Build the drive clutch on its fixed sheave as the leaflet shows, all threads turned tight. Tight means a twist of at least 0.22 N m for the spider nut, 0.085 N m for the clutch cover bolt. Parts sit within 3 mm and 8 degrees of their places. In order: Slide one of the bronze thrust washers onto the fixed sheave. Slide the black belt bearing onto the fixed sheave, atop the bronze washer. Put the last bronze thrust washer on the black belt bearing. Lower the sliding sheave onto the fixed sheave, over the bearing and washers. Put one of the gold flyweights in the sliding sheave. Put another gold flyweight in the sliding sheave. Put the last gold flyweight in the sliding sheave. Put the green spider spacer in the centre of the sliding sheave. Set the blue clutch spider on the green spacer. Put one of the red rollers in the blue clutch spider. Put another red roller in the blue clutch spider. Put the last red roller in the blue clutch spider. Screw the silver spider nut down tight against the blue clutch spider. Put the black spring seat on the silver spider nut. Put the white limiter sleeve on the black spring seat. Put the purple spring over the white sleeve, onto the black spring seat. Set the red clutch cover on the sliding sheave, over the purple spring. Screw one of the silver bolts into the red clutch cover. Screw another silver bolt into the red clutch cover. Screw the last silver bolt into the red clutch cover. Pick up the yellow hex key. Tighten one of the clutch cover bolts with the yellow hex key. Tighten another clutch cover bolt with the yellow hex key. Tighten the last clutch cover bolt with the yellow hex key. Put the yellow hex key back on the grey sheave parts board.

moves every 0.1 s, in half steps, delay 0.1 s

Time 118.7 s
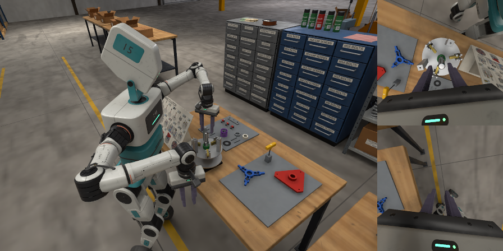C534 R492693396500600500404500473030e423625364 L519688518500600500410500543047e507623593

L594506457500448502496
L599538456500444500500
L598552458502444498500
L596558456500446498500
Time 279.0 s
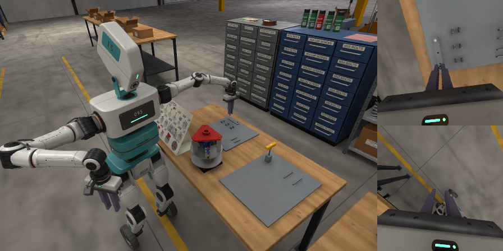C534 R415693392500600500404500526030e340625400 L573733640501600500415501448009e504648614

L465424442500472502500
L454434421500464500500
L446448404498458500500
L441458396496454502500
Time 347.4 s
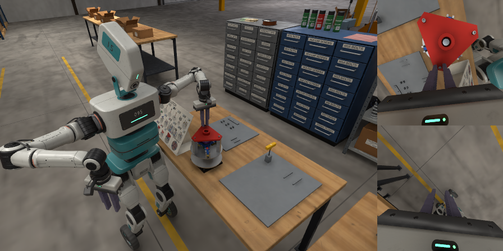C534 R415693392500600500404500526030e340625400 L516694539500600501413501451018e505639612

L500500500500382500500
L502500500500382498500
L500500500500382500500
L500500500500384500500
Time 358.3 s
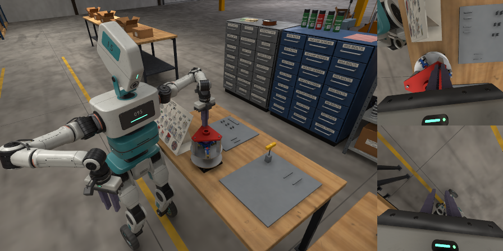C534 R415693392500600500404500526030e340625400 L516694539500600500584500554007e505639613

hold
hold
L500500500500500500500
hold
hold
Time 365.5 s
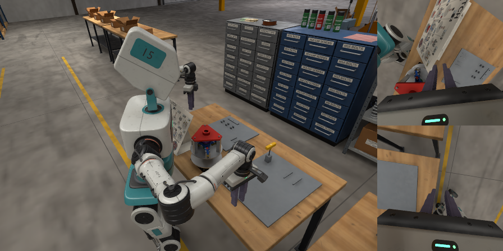C534 R544693399500600500419499442030e491625347 L492679571500600500531500595018e435641610

B500500579
B500500577
B500500574
B500500571
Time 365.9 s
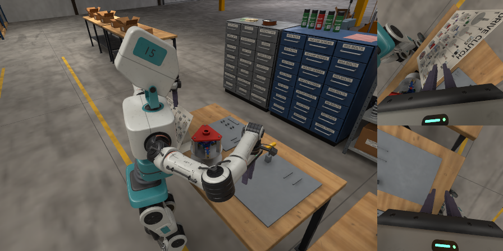C534 R558693428500600499435499424030e519625364 L466679582500600500507500600018e401641605

B500500568
B500500564
R500500498 B500500560
B500500556
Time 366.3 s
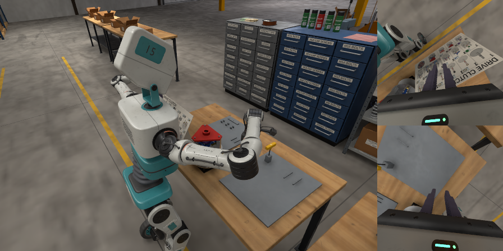C534 R564693455500600499453499412030e540625384 L442679585500600500485500599018e374641595

B500500551
B500500546
B500500541
B500500535
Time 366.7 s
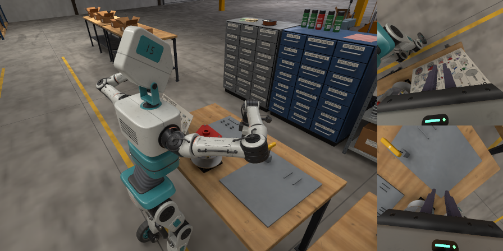C534 R565693475500600499468500405030e553625401 L424679585500600500470500595018e355641583

L502500500 B500500530
B500500524
R502500498 B500500519
B500500513
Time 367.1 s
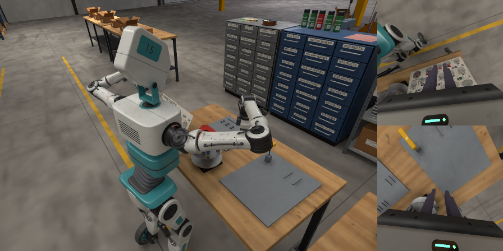C534 R564693487500600500477500403030e559625413 L413679583500600500461500592018e345641575

B500500506
hold
hold
R515504506500506500504
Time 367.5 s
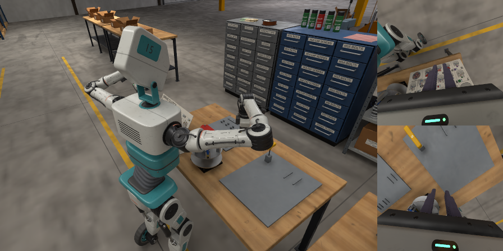C534 R564693490500600500479500402030e560625415 L411679583500600500459500591018e342641573

R530506515500514500515
R551510524500524500500
R572514532500532500520
R587520540500538500500
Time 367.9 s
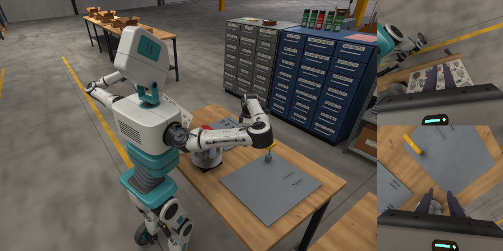C534 R571694493500600500469500405045e561624419 L411679583500600500459500591018e342641573

R598522547500542498514e512496569
R602522548502546498500e509494575
R602522546502546498513
R600524545502544498500
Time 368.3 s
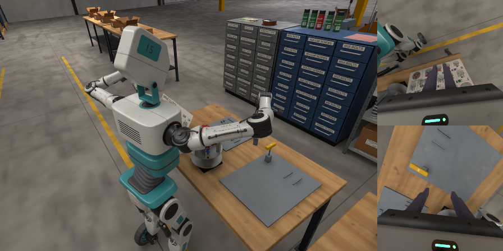C534 R591699503499600499441499419072e564624434 L411679583500600500459500591018e342641573

R594530543502540498506
R575534535502532498500
R549534524500522496500
R526528513500512496500
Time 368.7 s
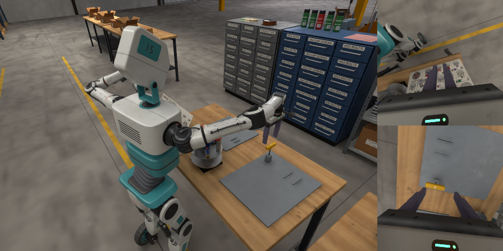C534 R611705512498600500420499440091e564630454 L411679583500600500459500591018e342641573

R511518505
R504508502
hold
hold
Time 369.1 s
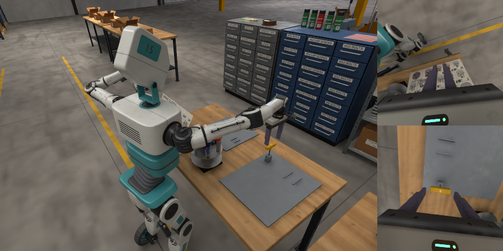C534 R614709513500600500417500445091e564633459 L411679583500600500459500591018e342641573

R500500500
hold
hold
R498514500
R496530500502500500500
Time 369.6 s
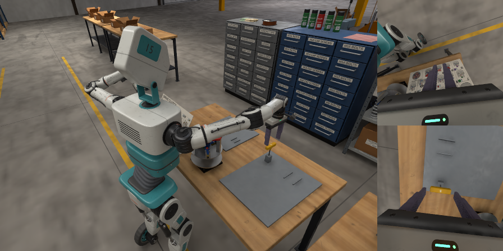C534 R614710513500600500417500445091e564633458 L411679583500600500459500591018e342641573

R496544500
R498546500
R498536500
R500520500500500500477
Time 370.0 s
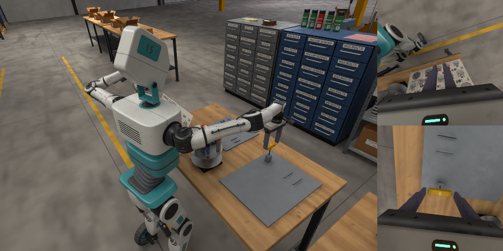C534 R614718513500600500417500445091e564637458 L411679583500600500459500591018e342641573

R500508500
hold
hold
hold
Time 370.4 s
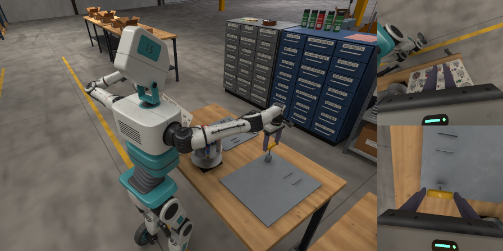C534 R614721513500600500417500445091e564638458 L411679583500600500459500591018e342641573

hold
hold
hold
R500484500
R500464500
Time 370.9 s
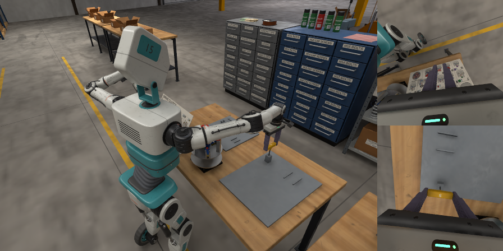C534 R614720513500600500417500445079e564638458 L411679583500600500459500591018e342641573

R500440500
R500422500
R500404500
R498392500
